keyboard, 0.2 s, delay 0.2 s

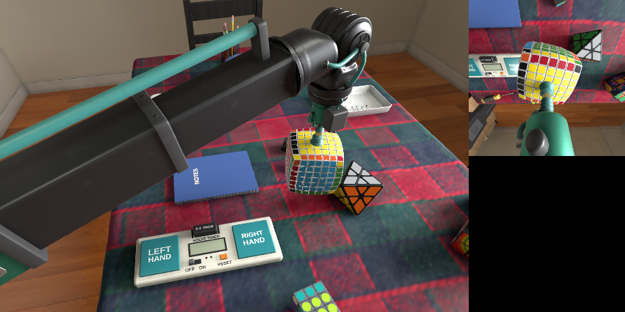R 142 363 420, 0 100 0, 92 0 39, 0. Camera 1336, -2 68 73, 100 3 0

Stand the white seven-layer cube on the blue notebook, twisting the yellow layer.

> a42 f3 w25
